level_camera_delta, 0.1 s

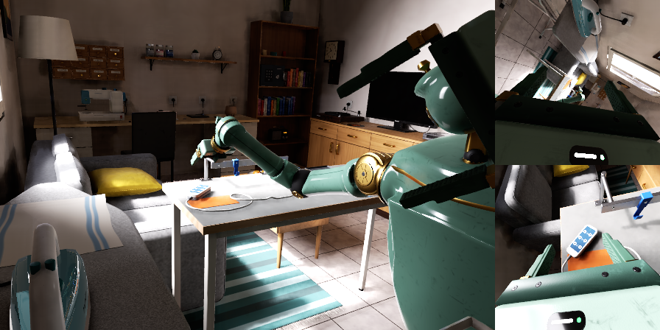R -128 310 1228, -41 62 67, 86 0 52, 90. L 132 60 338, -66 56 50, -54 -82 21, 110. Camera 464, 1 25 97, 100 -5 0

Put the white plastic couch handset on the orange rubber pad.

R500520500500500500500 L500499500500500500500
